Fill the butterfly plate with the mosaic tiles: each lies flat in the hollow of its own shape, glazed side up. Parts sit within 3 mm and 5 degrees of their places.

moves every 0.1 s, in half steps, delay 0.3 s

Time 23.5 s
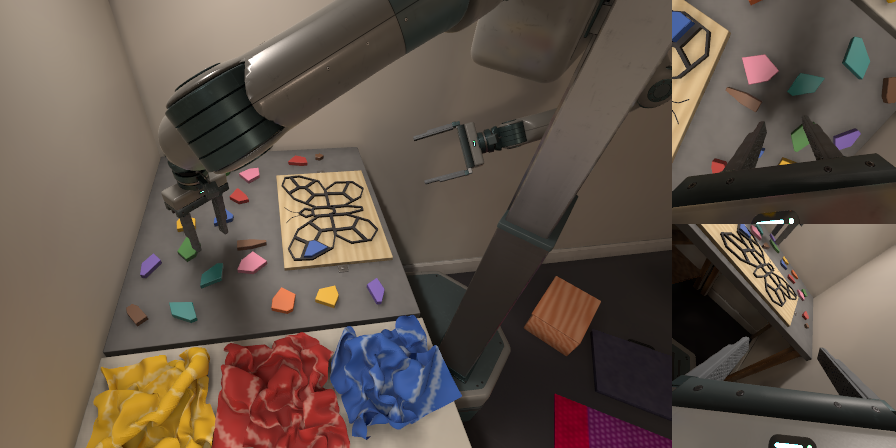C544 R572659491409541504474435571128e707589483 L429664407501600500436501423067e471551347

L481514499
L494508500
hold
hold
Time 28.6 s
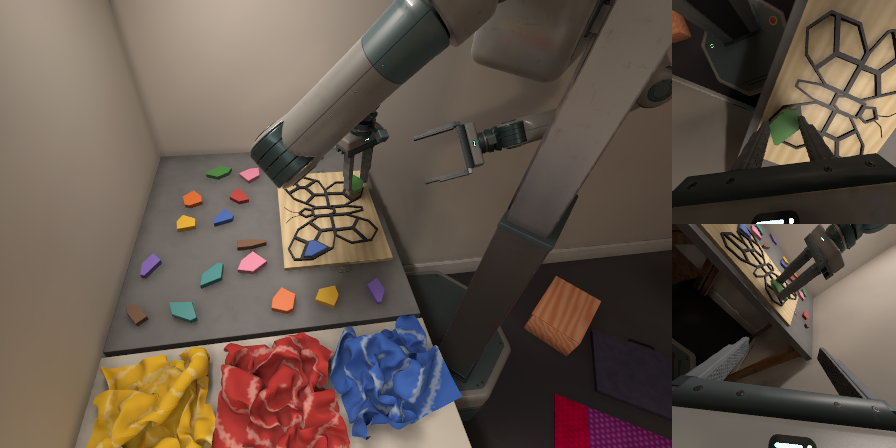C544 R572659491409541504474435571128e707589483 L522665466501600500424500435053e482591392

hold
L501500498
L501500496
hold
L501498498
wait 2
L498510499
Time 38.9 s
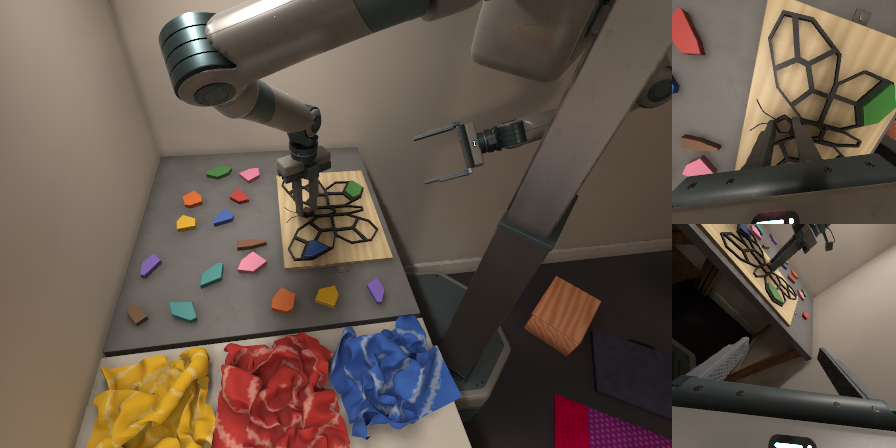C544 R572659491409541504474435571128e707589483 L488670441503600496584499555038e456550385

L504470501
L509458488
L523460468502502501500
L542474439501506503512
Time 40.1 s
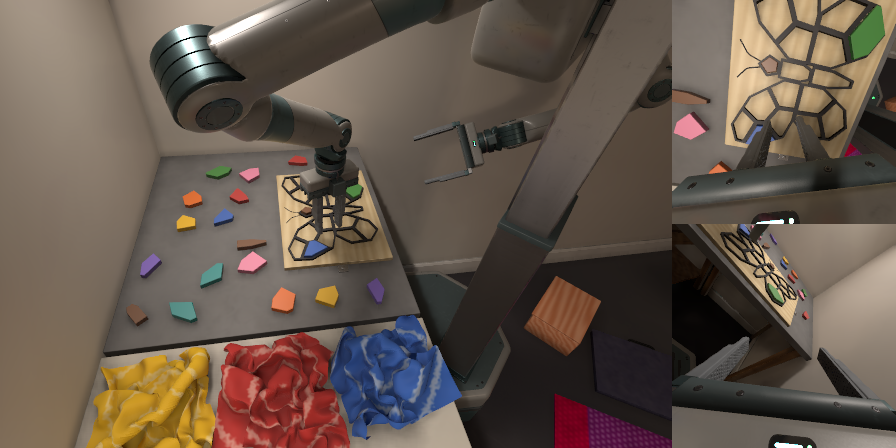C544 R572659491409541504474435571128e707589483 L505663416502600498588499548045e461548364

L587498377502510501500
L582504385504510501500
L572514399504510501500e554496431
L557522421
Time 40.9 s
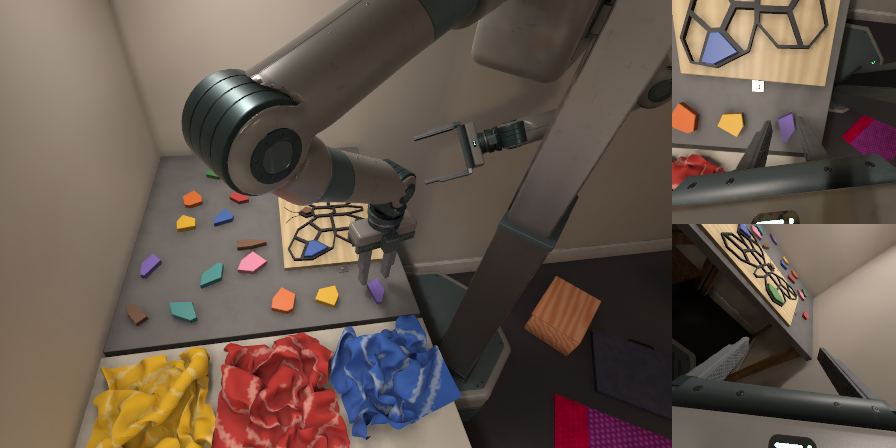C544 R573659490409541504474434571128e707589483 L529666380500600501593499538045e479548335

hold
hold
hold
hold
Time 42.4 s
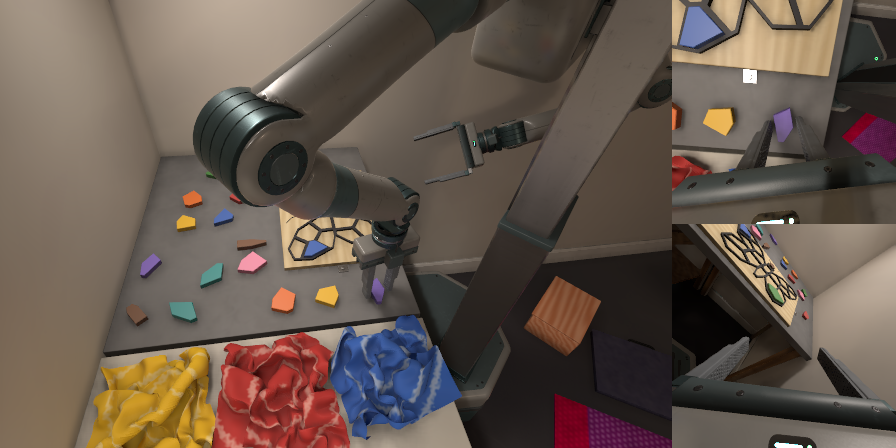C544 R572659490409541504474435571128e707589483 L531673378501600500592499538045e480552336

hold
L501498503500500500500
hold
L501498503500500500493
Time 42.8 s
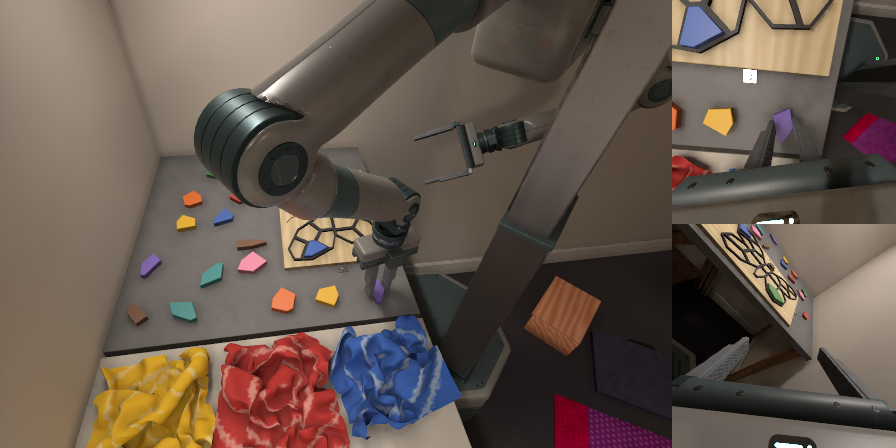C544 R572659490409541504474434571128e707589483 L531673378500600500592500538031e480552336

L502498501500500500504
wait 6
L501498503
hold
hold
L501478503
L498456506500496500500
L487438523500478500500
L472436545500456500500
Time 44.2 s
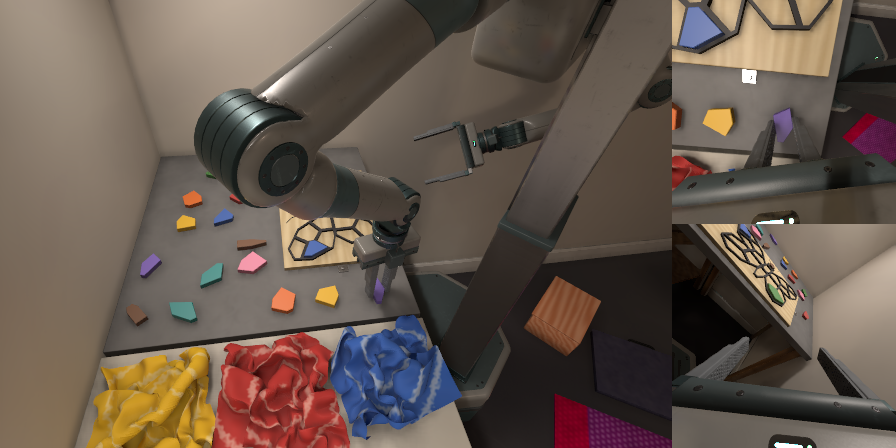C544 R572659490409541504474434571128e707589483 L531673378500600500592500538031e480553336

L454452577500426500500
L439472601500402500500
L430488617500386500500
L428494623500378500500
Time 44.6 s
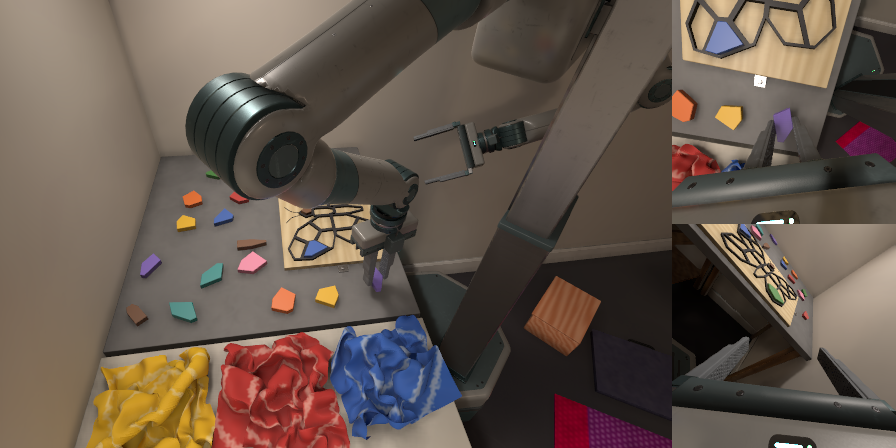C544 R573658490409541504474434571128e707589483 L528664382500600500586500551031e480548334

L426496624500376500500e470538563
L426498624500376500500
L425498626499376502500
L425498626499376502500
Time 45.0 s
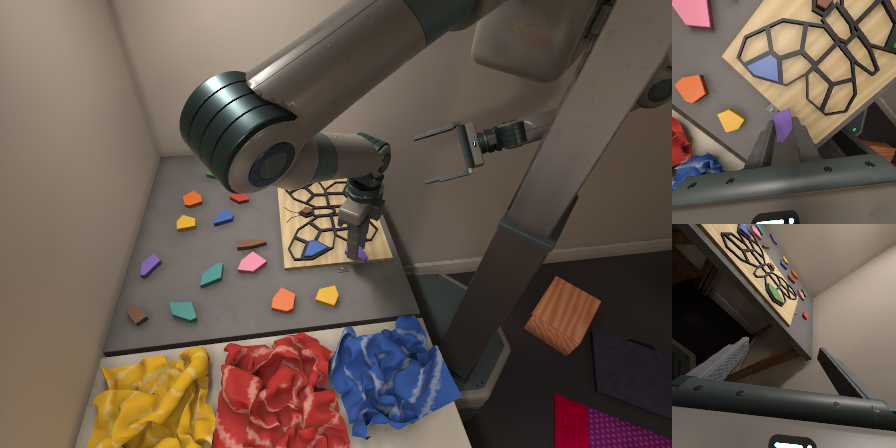C544 R572659490409541504474435571128e707589483 L517662400501600500540500592031e477550339

L425496626501376503500
L426496624502376501500
L426496622502376501500
L428498623500374500500
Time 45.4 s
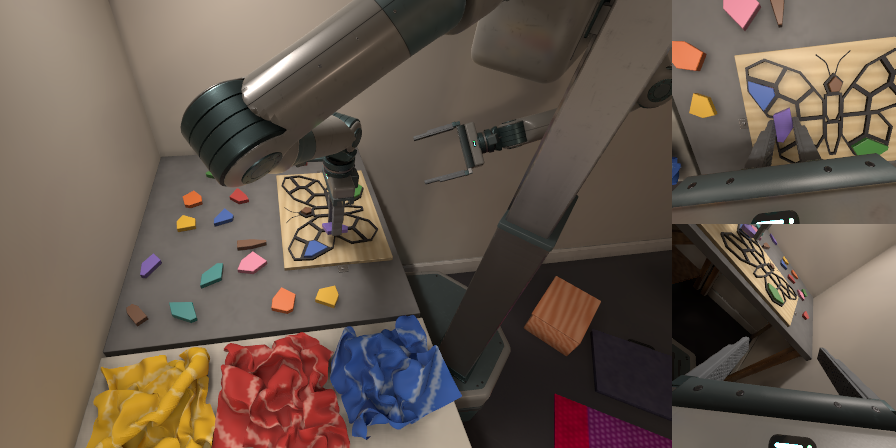C544 R572659491409541504474435571128e707589483 L505662420500600500472500596031e472557350

L428498624500374500500e492548584
L428498624500374500500
L426496624501376503500
L427496620501378503500
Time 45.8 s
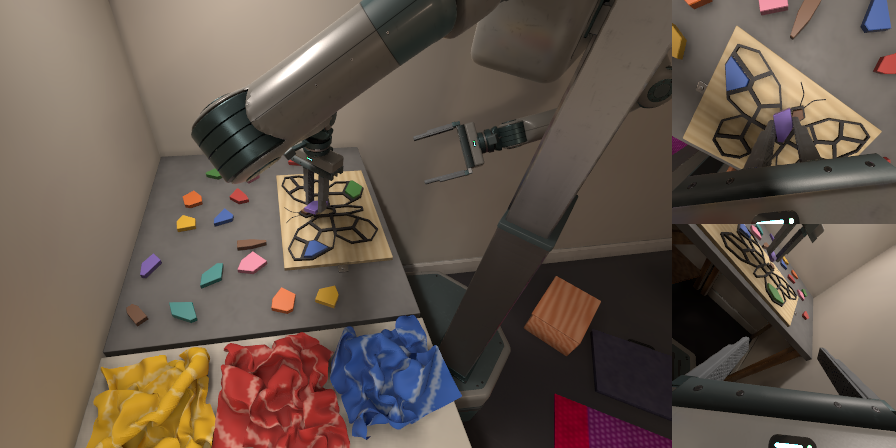C544 R572659491409541504474435571128e707589483 L493662440501600500417500556031e470565361

L436498608501390503500
L447502591502408501500
L460510566502432501500
L475516544502452501500
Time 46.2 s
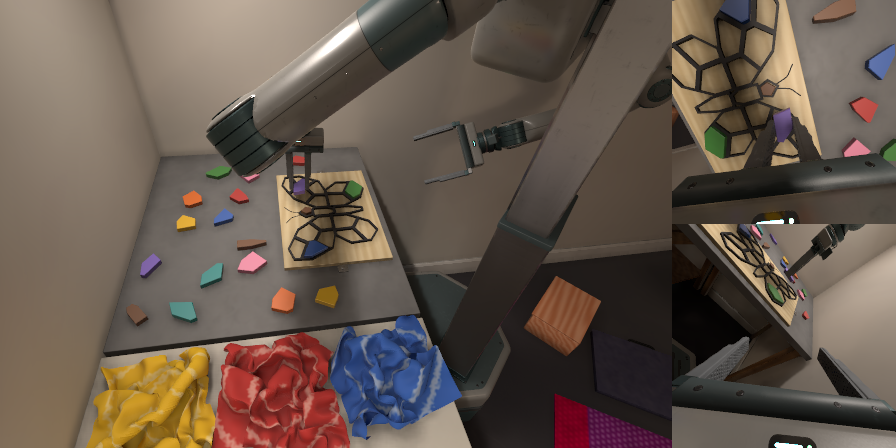C544 R572659491409541504474435571128e707589483 L481662459500600500401500490031e470573376

L486518525499472502500
L493514512500486500500
L496508505
hold
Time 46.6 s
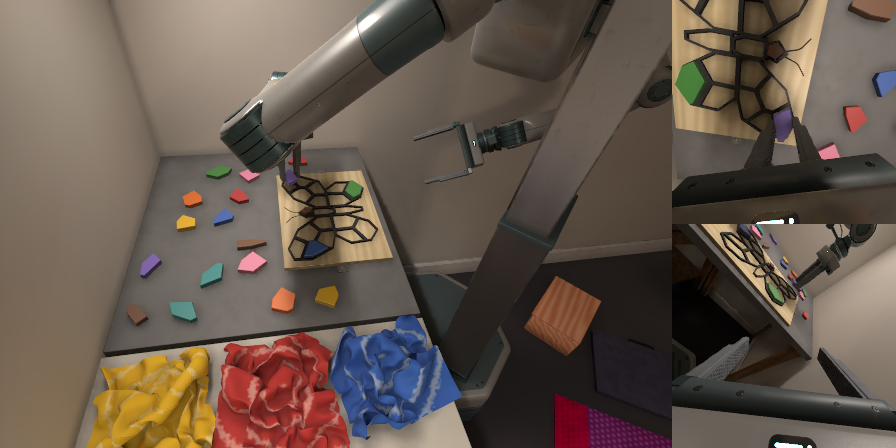C544 R572659491409541504474435571128e707589483 L474664470500600500412501453031e472579387

hold
hold
hold
L503498499500498500500
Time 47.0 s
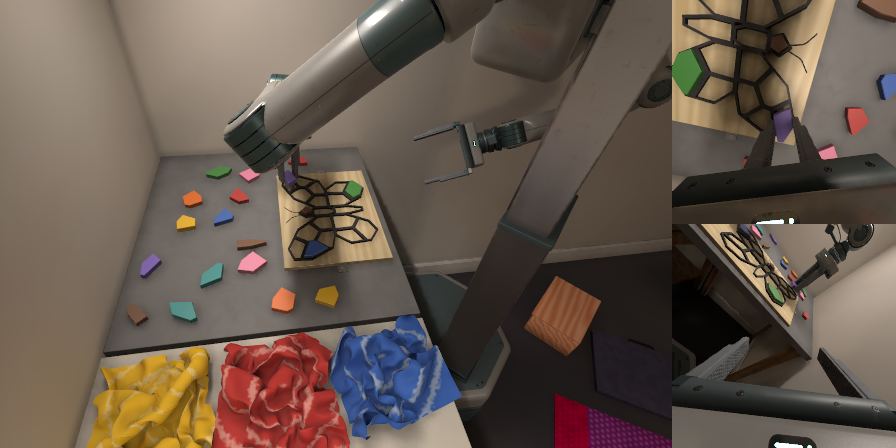C544 R572659491409541504474435571128e707589483 L473665471501600500414501450031e472581389

L503504499
L504514495
L504522495500498500500
L504524495
L503518499
hold
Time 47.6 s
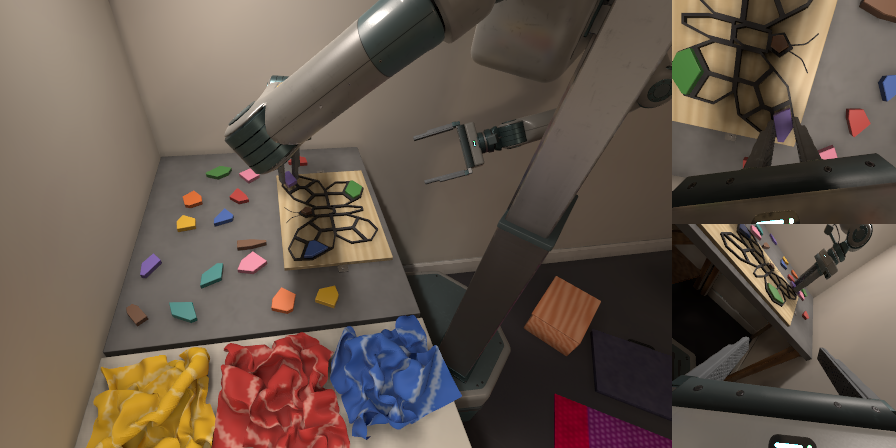C544 R572659491409541504474435571128e707589483 L473667471501600500414501449031e473581389

hold
L503500499
hold
hold
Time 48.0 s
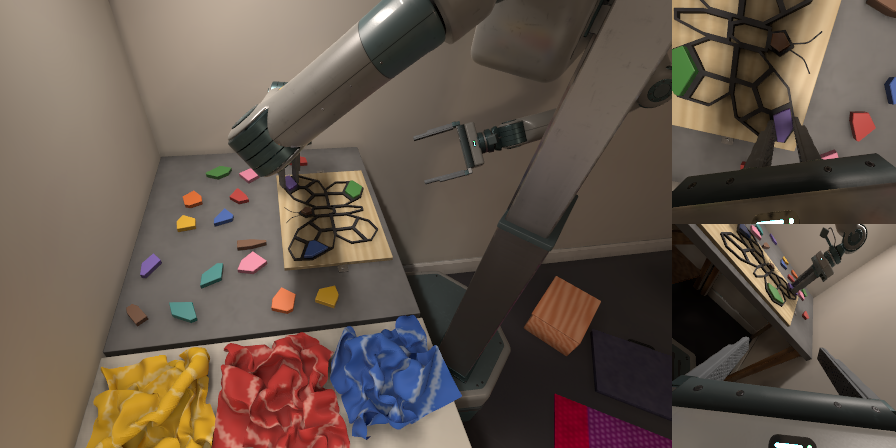C544 R572659491409541504474435571128e707589483 L473670471501600500414501448031e474582389

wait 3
L505500498
hold
hold
L505500498500500500510
L505500498500500500505
hold
hold
L501488498
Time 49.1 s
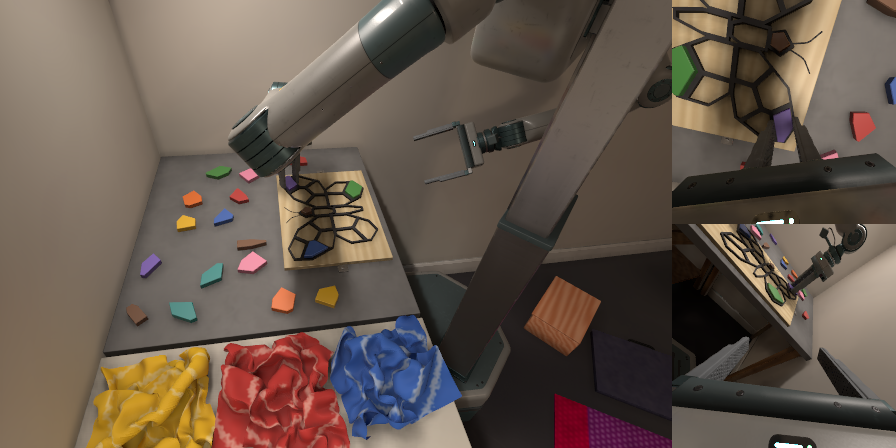C544 R572659491409541504474435571128e707589483 L474670471500600500414500448032e474582388

L501470498e487484500
L491458490500496500500
L476460474499492502500
L453472450501484503540
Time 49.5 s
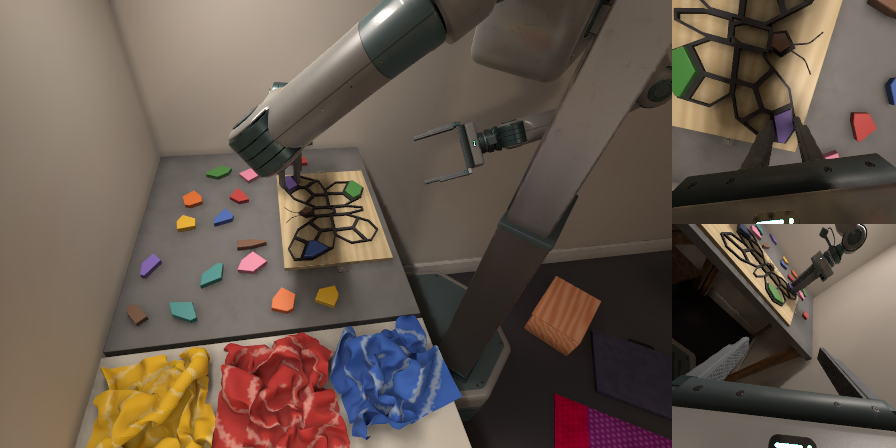C544 R572659491409541504474435571128e707589483 L474670471500600500414500448036e474582388

L427486426501476503540
L412494409501470503538
L405498400501468503500
L402498397500468504500
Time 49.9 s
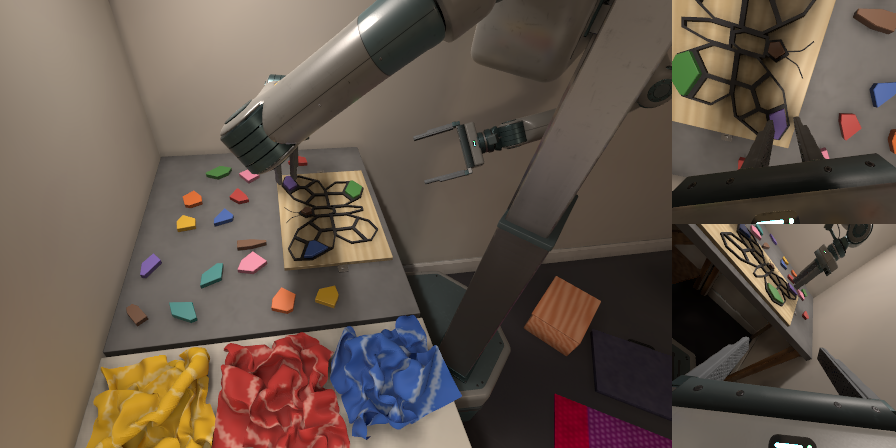C544 R572659491409541504474435571128e707589483 L471664467499600500416500445040e472579385

L403498395500468504500
L402498397500468504500
L400496396502466505500e498458437
L402498397503466503500e500458444
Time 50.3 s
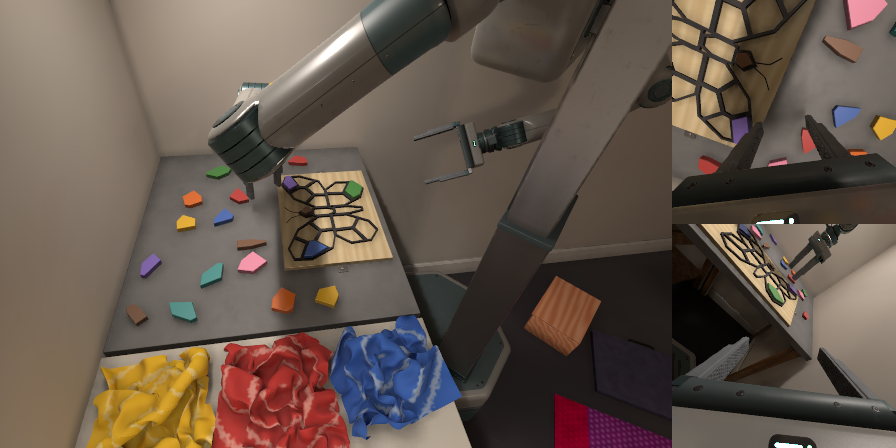C544 R572659491409541504474435571128e707589483 L456664452498600501427499432078e471573372

L402496397502466505500
L402496397502468505500
L402498397502468505500
L402498397503468503500
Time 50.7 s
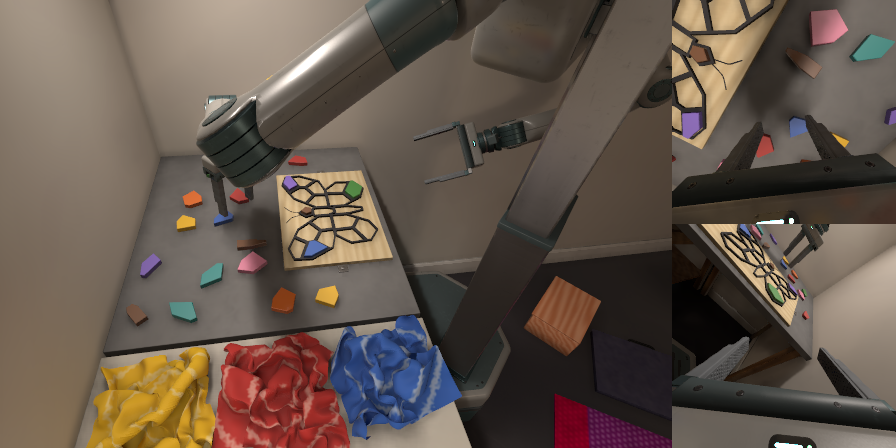C544 R572659491409541504474435571128e707589483 L440664436496600501441498419078e471567361

L402498397503468503500
L402496397503468503500
L402496397502466505500
L410502404502468505500
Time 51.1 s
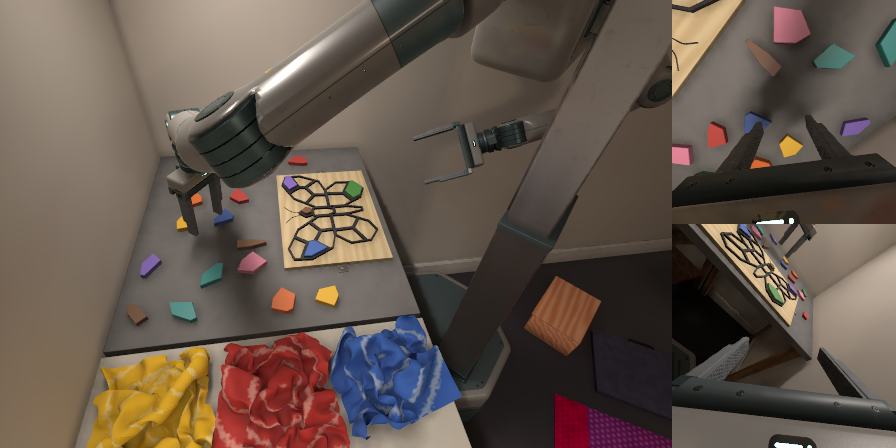C544 R572659491409541504474435571128e707589483 L423664419494600502456499410078e472562355

L422512417502472505500
L439520434500480504500
L457524454500486504500
L475520471499490502500
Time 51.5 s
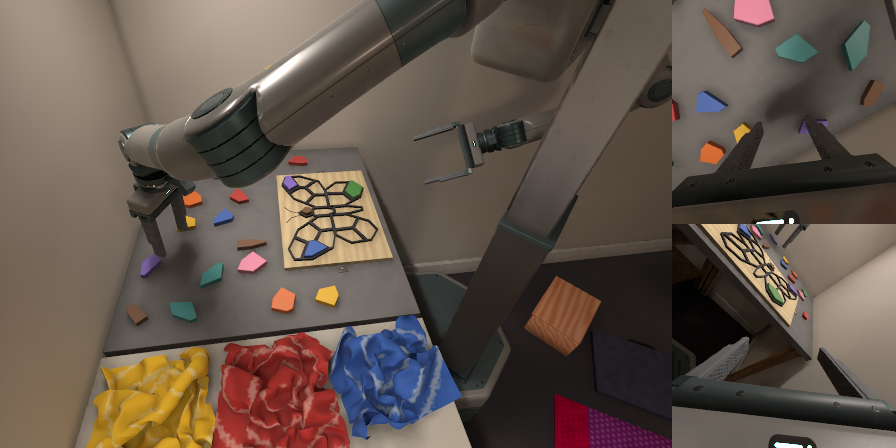C544 R572659491409541504474435571128e707589483 L407664403492600502474500404078e472560353

L488514487
L496508494
hold
hold
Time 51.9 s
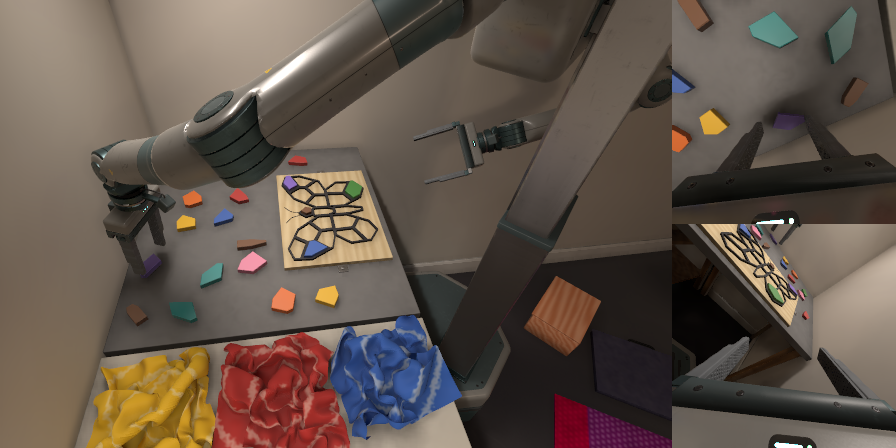C544 R572659491409541504474435571128e707588483 L399668394491600502483501401078e471562356

hold
hold
L501508498
L499516497
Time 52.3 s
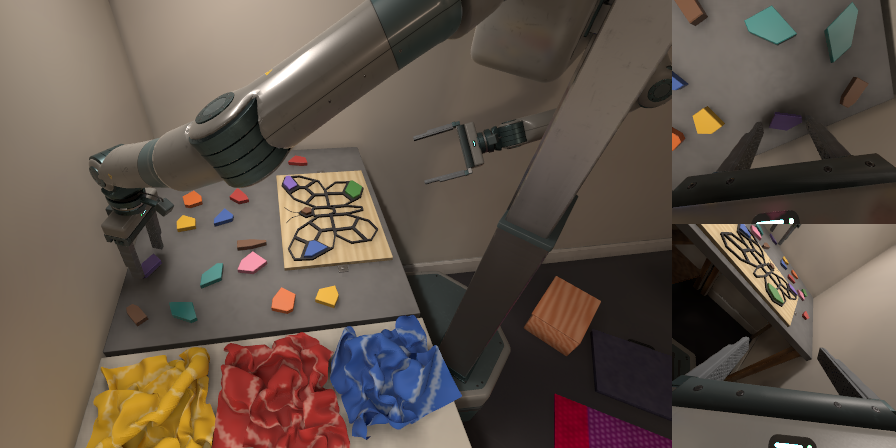C544 R572659491409541504474435571128e707588483 L398669393491600502484500401078e471563357

L499520497
L500516500
hold
hold
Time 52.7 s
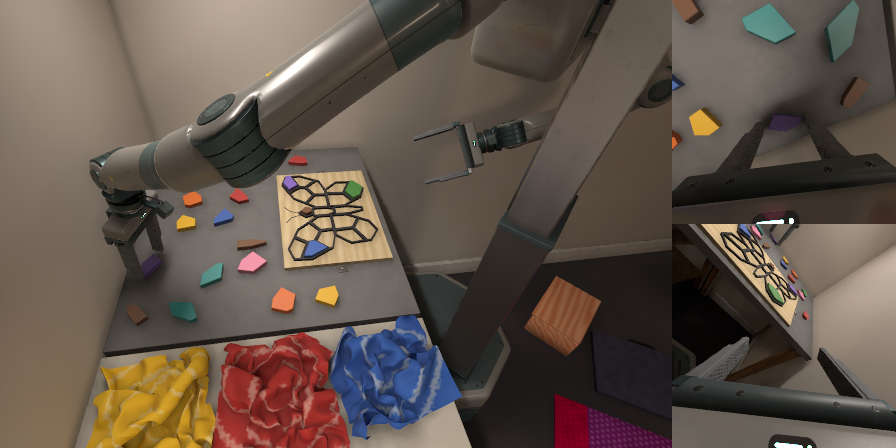C544 R572659491409541504474435571128e707588483 L398671393491600502484500401078e471564358

hold
L503498499500500500481
hold
hold
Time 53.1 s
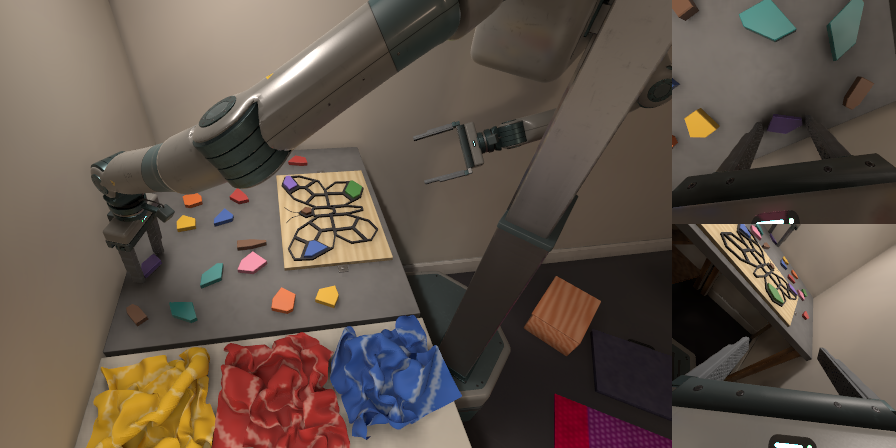C544 R572659491409541504474435571128e707588483 L397673393491600502484500401078e471565360

hold
L502494501499500502493
L502476501499500502504
L506454500e497468469
L526436504500498500500e500454449
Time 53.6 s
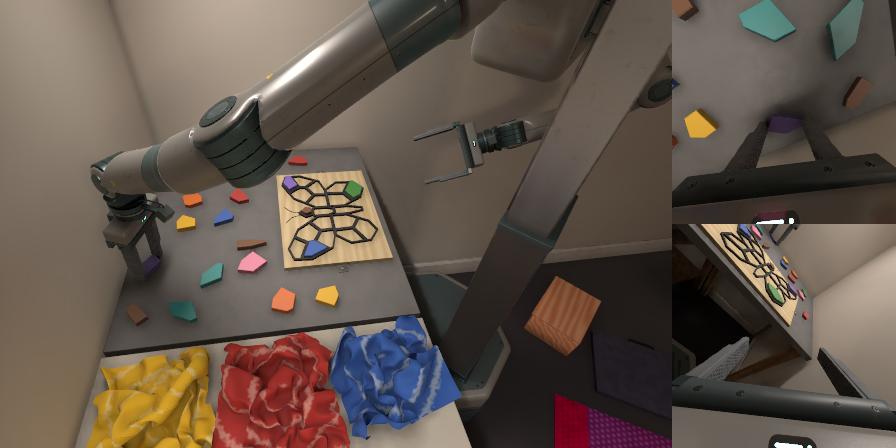C544 R572659491409541504474435571128e707588483 L397673393491600502484500401065e471565360

L555432508501496498500e508446433
L591450515501492498500e520450424
L621470520501492498500
L638488524501490498500
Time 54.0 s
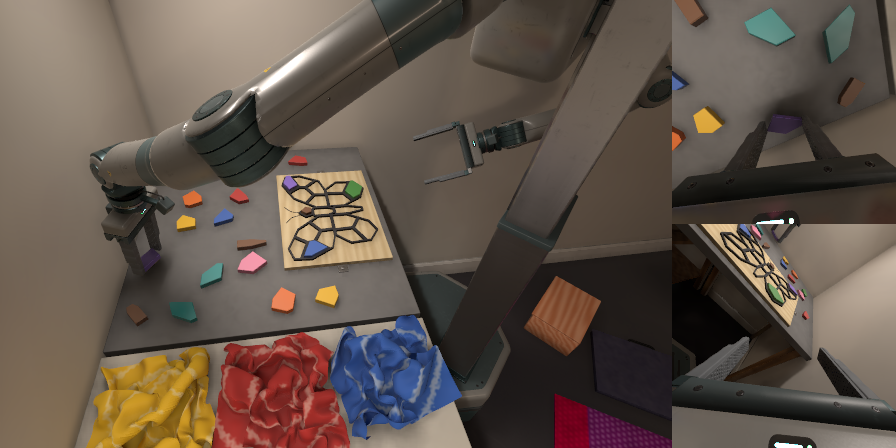C544 R572659491409541504474435571128e707589483 L399666393490599501485500401065e471562356

L646494527503490499500
L648496528503490499500
L648496526501490498500
L648498526501490498500
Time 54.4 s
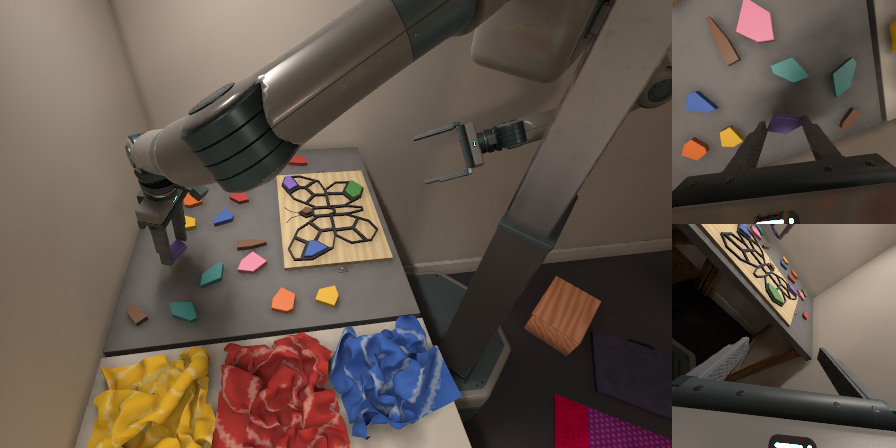C544 R572659491409541504474435571128e707589483 L417662396490599500490499401065e475554343

L647498525501490498500
L647498525501490498500
L647498525501490498500
L647498525500490500500
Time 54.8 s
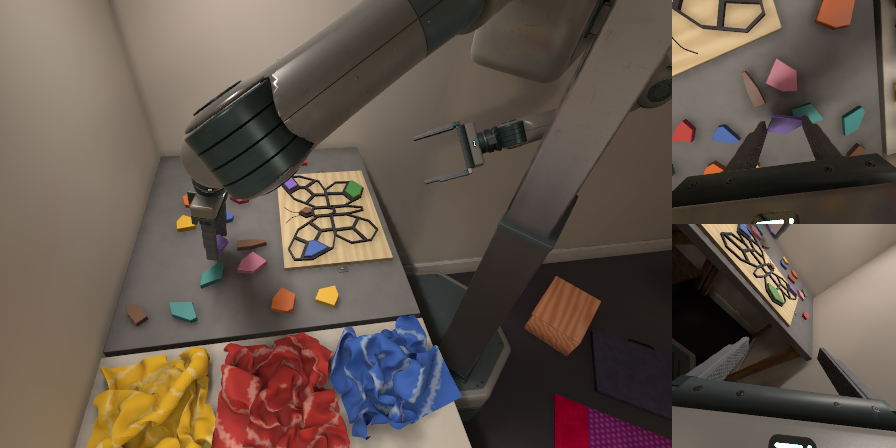C544 R572659491409541504474435571128e707589483 L440662400490599500495500400065e479550336

L642498526500490500500
L628498523500490500500
L610502520501492498500
L582510516501494498500
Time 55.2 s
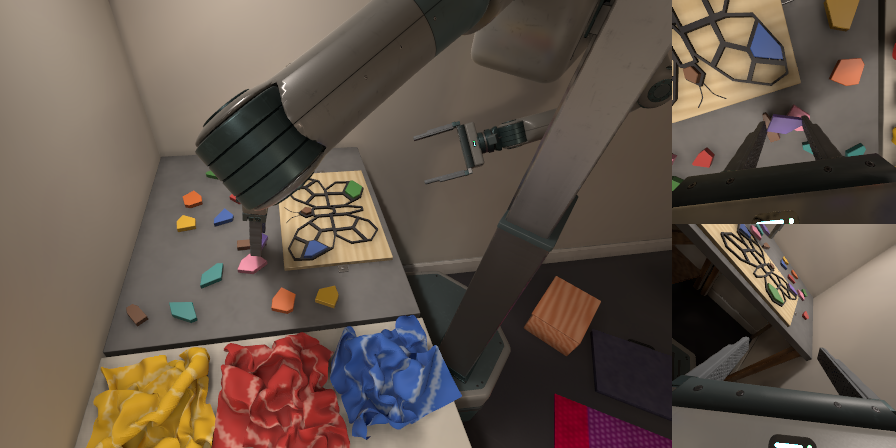C544 R572659491409541504474435571128e707589483 L464662404490599500501500400065e482551333

L556516510
L534518506e505520508
L518516503e502512507
hold
